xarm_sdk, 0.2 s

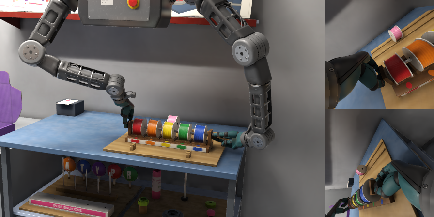R 138 -355 75, 0 100 0, 84 0 -54, 16, tips 15 32 123, 24 63 125, 6 64 125, -10 43 56. L 137 47 78, 0 -1 -100, -100 -1 0, 10, tips 13 -28 124, 16 -62 125, 7 -45 63, -10 -43 55. Base. Camera -1411 -597 544, 93 29 -23, 30 -95 3
right.set_servo_cartesian([138.3, -355.3, 74.7, -90.2, -57.4, 0.1])
right.set_gripper_position(142)
right.move_thumb(15.2, 32.4, 123.3)
right.move_index(24.1, 62.6, 124.7)
right.move_middle(6.4, 64.4, 124.6)
right.move_ring(-10.2, 42.9, 55.7)
left.set_servo_cartesian([137.3, 47.3, 78.5, 179.9, -0.5, -89.2])
left.set_gripper_position(91)
left.move_thumb(13.1, -28.2, 123.9)
left.move_index(16.1, -62.0, 125.4)
left.move_middle(6.6, -44.9, 62.9)
left.move_ring(-10.0, -43.2, 55.4)
base.move(0.0, 0.0, 0.0)

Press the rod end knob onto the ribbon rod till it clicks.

right.set_servo_cartesian([138.2, -355.7, 74.7, -90.1, -57.4, 0.2])
right.set_gripper_position(18)
right.move_thumb(16.3, 38.3, 121.4)
right.move_index(23.2, 59.4, 123.7)
right.move_middle(5.5, 61.1, 123.7)
right.move_ring(-10.2, 42.4, 56.2)
left.set_servo_cartesian([136.6, 50.6, 77.6, 179.9, -0.1, -89.2])
left.set_gripper_position(0)
left.move_thumb(14.1, -37.3, 121.9)
left.move_index(17.1, -53.1, 123.4)
left.move_ring(-9.9, -42.4, 56.0)
base.move(0.0, -0.1, 0.0)
